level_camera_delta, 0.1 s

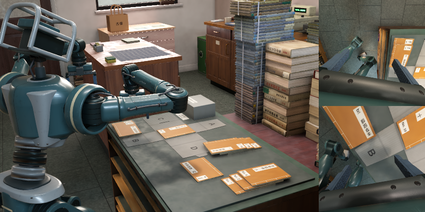R -145 601 1534, 0 100 0, 100 0 8, 110. L -394 501 1682, 0 100 0, 99 0 14, 110. Base. Camera 726, -2 34 94, 100 5 0

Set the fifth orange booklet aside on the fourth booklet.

R500500500 L500500500 B513502559
